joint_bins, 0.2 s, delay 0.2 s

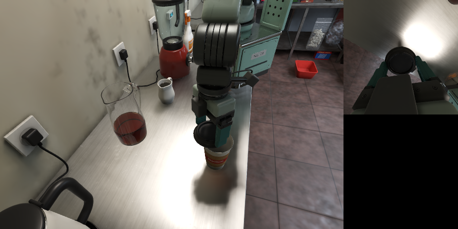R joints -45 48 1 88 -1 44 46, 385 360 170, 0 0 -100, 0 -100 0, 78. Camera 585 618 534, -26 -68 -68, -89 44 -9

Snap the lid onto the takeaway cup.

125 130 128 134 128 120 131 207
